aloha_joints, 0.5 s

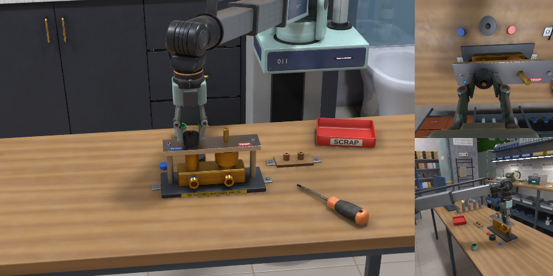R joints 28 100 217 217 0 -99 -28, 832 -407 134, 0 0 -100, 0 100 0, 35. Torso joints 503. Base. Camera 2130 -461 798, -89 6 -46, 8 100 -2
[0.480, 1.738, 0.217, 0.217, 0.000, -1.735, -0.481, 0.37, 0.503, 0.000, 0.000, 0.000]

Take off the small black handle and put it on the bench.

[0.487, 1.794, 0.227, 0.227, 0.000, -1.791, -0.489, 0.32, 0.503, 0.000, 0.000, 0.000]
